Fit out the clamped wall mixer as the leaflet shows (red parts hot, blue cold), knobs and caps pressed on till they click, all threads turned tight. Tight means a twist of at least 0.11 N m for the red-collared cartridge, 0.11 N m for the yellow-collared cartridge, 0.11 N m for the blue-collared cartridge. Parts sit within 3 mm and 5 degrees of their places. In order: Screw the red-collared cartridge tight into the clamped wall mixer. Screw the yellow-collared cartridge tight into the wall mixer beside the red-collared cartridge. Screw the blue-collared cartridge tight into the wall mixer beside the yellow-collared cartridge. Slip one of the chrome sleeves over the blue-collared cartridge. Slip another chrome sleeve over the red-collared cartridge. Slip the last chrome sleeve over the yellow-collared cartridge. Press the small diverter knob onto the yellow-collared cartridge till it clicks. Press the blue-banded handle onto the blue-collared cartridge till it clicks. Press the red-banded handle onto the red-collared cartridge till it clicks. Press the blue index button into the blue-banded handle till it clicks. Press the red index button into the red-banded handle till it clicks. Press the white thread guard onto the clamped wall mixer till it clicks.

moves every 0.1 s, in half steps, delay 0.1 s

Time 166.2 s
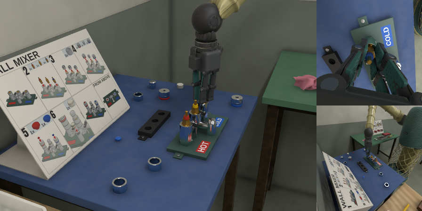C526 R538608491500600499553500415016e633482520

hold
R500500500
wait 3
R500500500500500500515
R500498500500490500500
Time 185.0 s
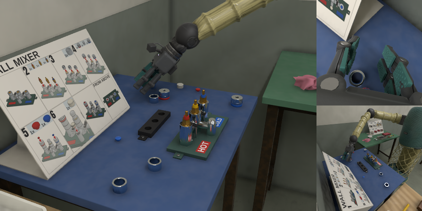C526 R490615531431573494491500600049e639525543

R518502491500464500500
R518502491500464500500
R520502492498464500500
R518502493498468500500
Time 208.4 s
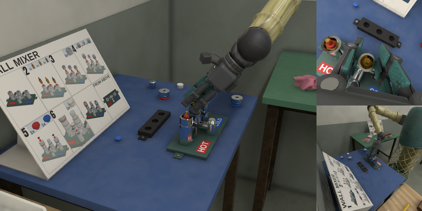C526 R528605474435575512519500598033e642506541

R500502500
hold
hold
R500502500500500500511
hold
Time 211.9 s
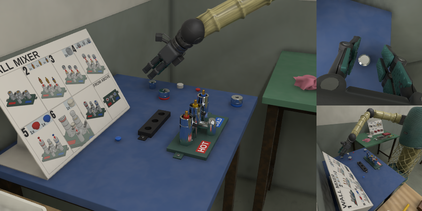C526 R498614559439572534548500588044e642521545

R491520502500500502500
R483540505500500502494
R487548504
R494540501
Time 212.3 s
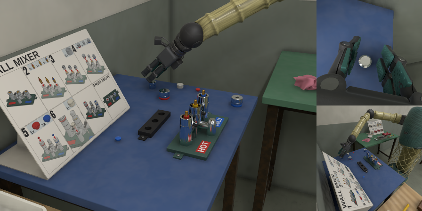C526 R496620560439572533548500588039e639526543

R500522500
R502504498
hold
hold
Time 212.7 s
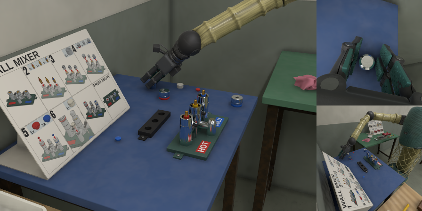C526 R496624560439571533548500588038e639528543

R500500500
hold
hold
R500500498500500500462
hold
hold
R500498500
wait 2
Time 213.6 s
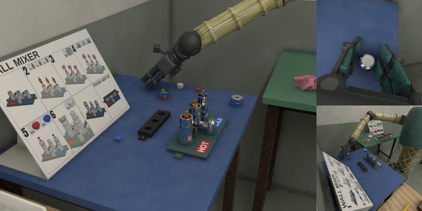C526 R496624560439571533548500588034e639528543

hold
hold
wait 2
R505470487500498500500
R512440470500494500500
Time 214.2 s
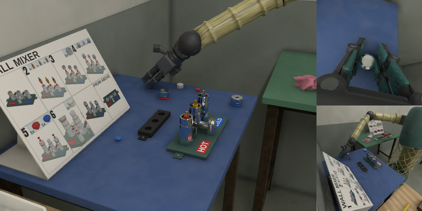C526 R496623560439572533548500588027e640527543

R521430447500492500500
R527440426500492498500
R531450416500492498500
R531456414498492500500
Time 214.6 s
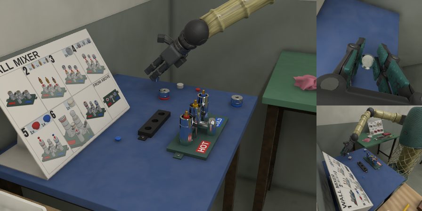C526 R500609547437571530543500590027e645515546

R534458413498490500500
R534462411500490498500
R532464409500492500500
R533466407498492500500
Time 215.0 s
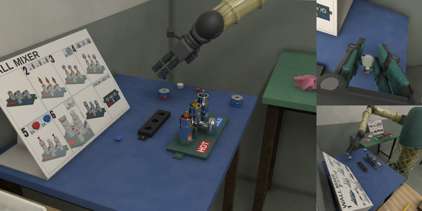C526 R508601528435571526537500593027e650507546

R535468407500490498500
R535472407500490498500
R533472407500490500500
R535474405498490500500
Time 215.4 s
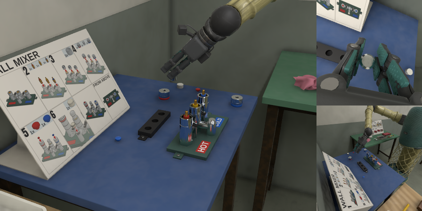C526 R516594508433571521531500595027e651501545

R535478405498492500500
R535482405500492498500e490486488
R535490405500492498500
R532500409500492500500
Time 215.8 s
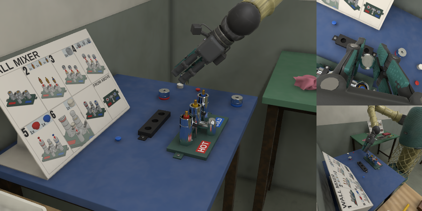C526 R524589487432572517524500597027e650497543

R526518432500492500500
R517530456500494500500
R506524481
hold
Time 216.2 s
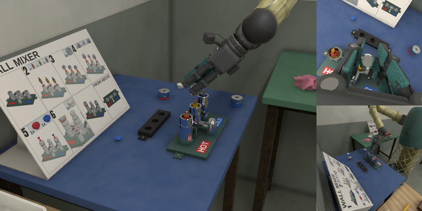C526 R529593474431571514520500598027e646500541

hold
hold
hold
hold
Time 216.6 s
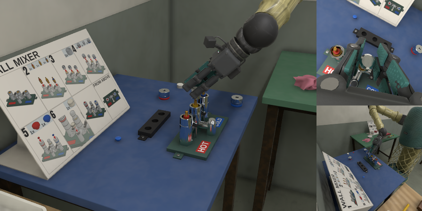C526 R528594474431571514520500598027e646500541

R500502500
R500504498
R500506498
R500510500
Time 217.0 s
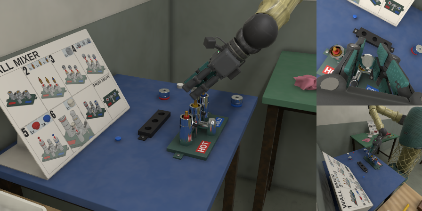C526 R528594474431571514520500598027e646500541

R500512500
R500510498
R500510498
R500512500
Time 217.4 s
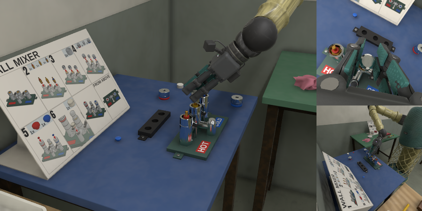C526 R528597474431571514520500598027e645502541

R500512500
R500510500
R500510498
R500514498
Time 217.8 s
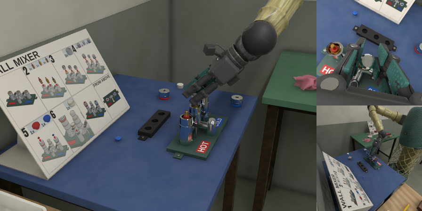C526 R528599474431571514520500598027e644503542

R500518500
R500520500498498498500
hold
hold
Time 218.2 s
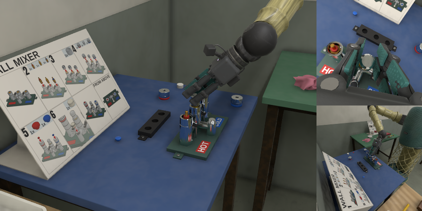C526 R529599474431571513519500598027e645504542

R500506500
R500496500
R500494498
hold
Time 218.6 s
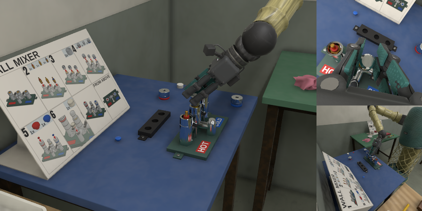C526 R528599474431572513519500598027e645503542

hold
R500498498
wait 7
R500500498500500500511
hold
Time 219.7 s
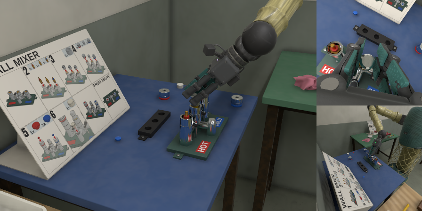C526 R528599474431572513519500598029e645503542

R500500500
hold
hold
hold
R502464500500502500500
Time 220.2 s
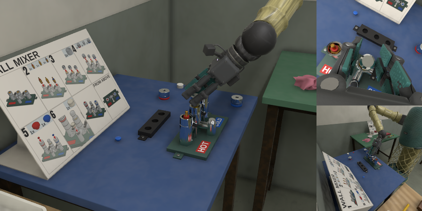C526 R528599474431572513519500598038e645503542

R507432507500504498506
R529444530498506498500
R550480555499510496508
R561512573499512496500
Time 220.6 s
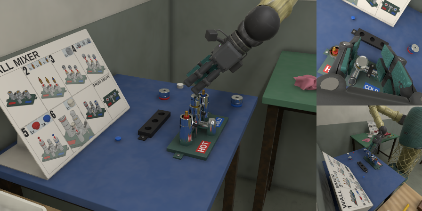C526 R533589478433572515523500597047e654495544

R566532578497514495504
R568542579497516493500
R566544576499514494500
R566550576499514494500
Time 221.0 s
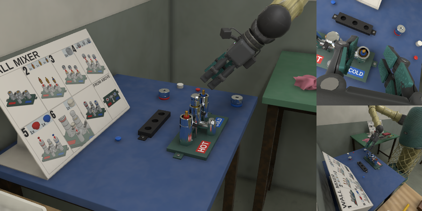C526 R547596495438575521533501594053e668499554

R566552576499514494500
R565550574499514496500
R563550572499514496500
R555546564499514494500
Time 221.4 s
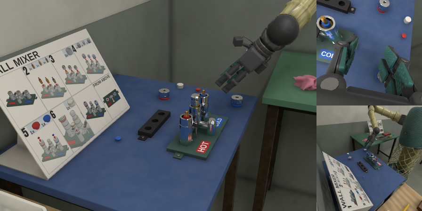C526 R562607512442578526543501591053e682506561

R545540552499512496500
R525522527500506498500
hold
hold
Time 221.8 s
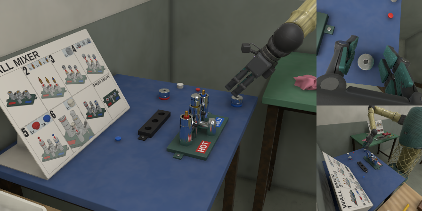C526 R570614522446579529548501588053e688509563

R498500498
R498504500
R496522501
R493540503500500500495
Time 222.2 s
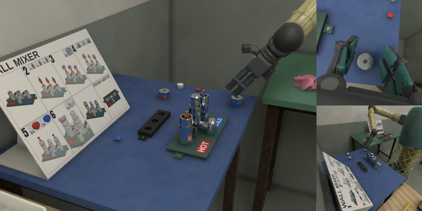C526 R570615522446579530548500588053e687510563

R494544501
R498536500
R500520500500500500500
hold
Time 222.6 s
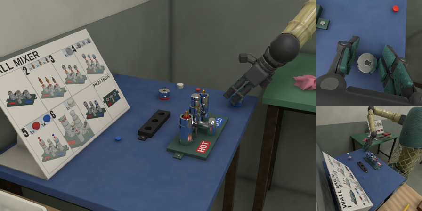C526 R569624522447579529548500587048e684515563

hold
hold
R500500498500500500460
R500500498500500500460
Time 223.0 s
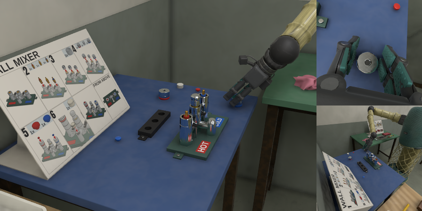C526 R569624522447579529548500588044e684515563

R500500500500500500460
R500498500500500500490
R500498500500500500490
R500500498500500500490
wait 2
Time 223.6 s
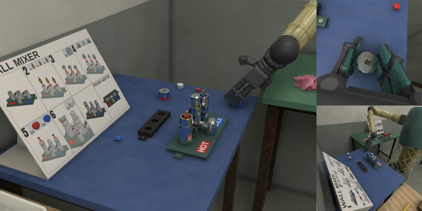C526 R569624522447579529548500588037e684515564

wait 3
R491464492500496500500
R481428484500494500500
R466414467500492500500
R451418451500488500500e472448478
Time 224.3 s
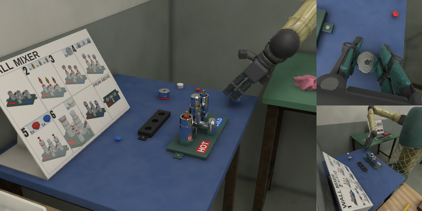C526 R566614520445579528546500589037e683507561

R440426445500488498500e456452473
R436432442500488500500
R434438440500488500500
R431442435500488500500
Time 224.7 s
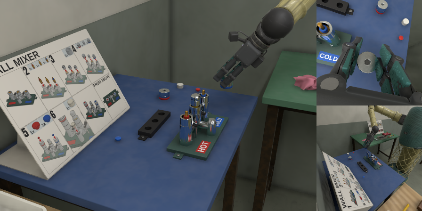C526 R553598507444579523537500593037e672497555

R428454433500488500500
R431472435500490502500
R450504453500492502500
R471528474500494502500
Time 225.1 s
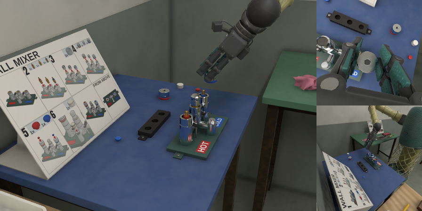C526 R538590493442579518530500595037e659493546

R488524489500496502500
R498508498
hold
hold
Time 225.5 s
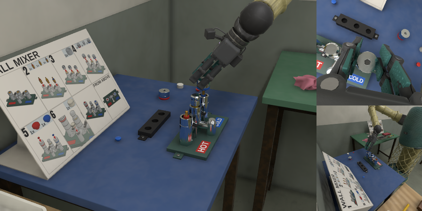C526 R535594491441579517527500596037e656495546

hold
R500502500
R500504500500500498500
R500506500
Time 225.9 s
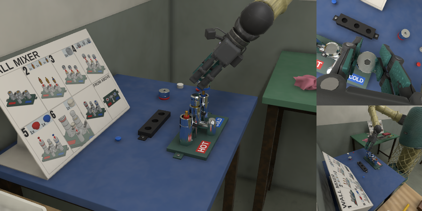C526 R535594491441579517527500596037e656495546

R500510498
R500512498
R500510500
R500510500
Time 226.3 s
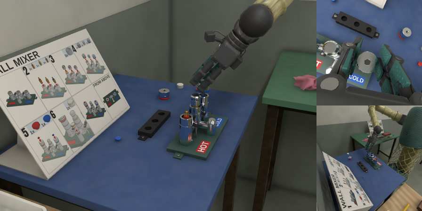C526 R535597491442580517527500596037e655496546

R500510498
R500510498
R500510500
R500510500
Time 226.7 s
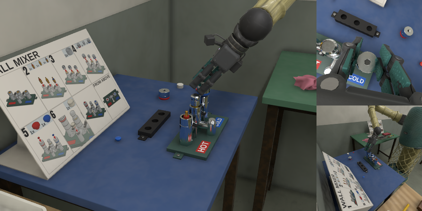C526 R535599491442580517527500596037e655498546

R500514500
R500518500
hold
R500518500
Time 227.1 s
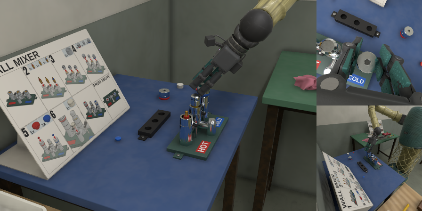C526 R536599491441579517527500596037e655498546

hold
hold
R500506500
R500498500
R500496500
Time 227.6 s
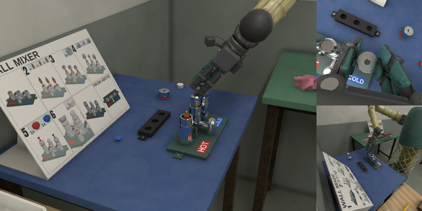C526 R535599491441579517527500596037e655498546

hold
hold
R500498498
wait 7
R500500500500500500511
hold
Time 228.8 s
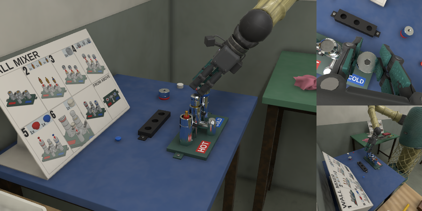C526 R535599491441579517527500596038e655498546

hold
R500500498
hold
hold
R500494500
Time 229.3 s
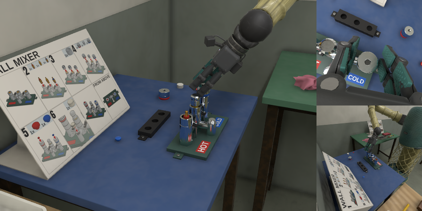C526 R536599491441579517527500596048e655498546

R498466502
R495440505500502500503
R485448524500504502503
R470476547502504502500
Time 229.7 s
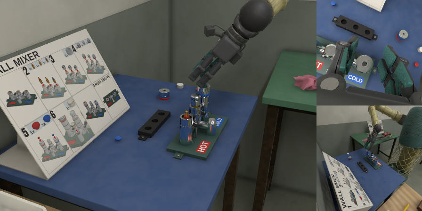C526 R534590493441579518529500596051e657493546

R456508569502506502500
R450530578501508504500
R452540578501506504500
R454544577501506504503
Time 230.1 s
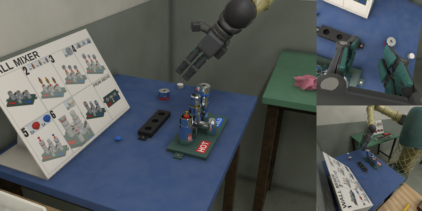C526 R524594510440578521533500594051e656498547

R453548574503508505503
R453552574503508505503
R453552574503508505500
R457552571503508505500
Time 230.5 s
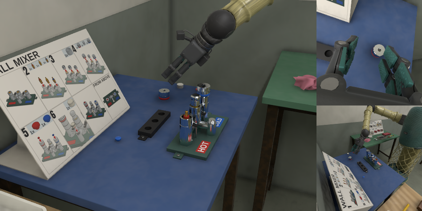C526 R513606527440576526539500592054e650508547

R464548560501506504500
R470540549501504504500
R482522527
R496506507502502502500
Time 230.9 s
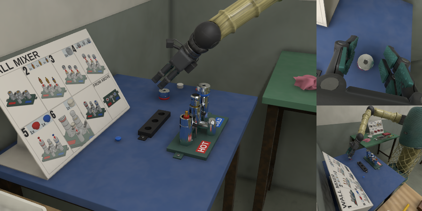C526 R507614537439574528542500591054e646515546

hold
hold
R498524500
R496546499500500500494
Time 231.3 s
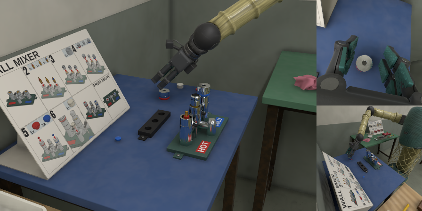C526 R507616537439574529542500591054e646517546

R496548499
R498536498
R502518498
R502506498
